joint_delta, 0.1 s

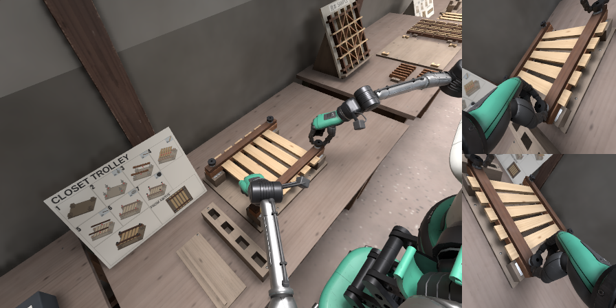R joints 123 57 -101 120 77 -58 40, 526 -108 135, 0 1 -100, 88 48 0, 13, tips 14 27 124, 16 66 125, 6 44 66, -10 41 58, -21 41 53. L joints 127 75 -106 117 90 -56 12, 530 232 134, -1 1 -100, -85 52 1, 12, tips 16 -28 124, 15 -67 125, 7 -43 66, -10 -40 59, -21 -40 54. Torso joints 139. Base. Camera 277 510 758, 54 -41 -73, -69 -72 -10

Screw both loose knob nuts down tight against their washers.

R517440493527387353829487t505520494i502480493m500500497r500501498l500501498 L480473511399724478116488t500481494i503519494m500500498r500499498l500500499 T499 B500500500
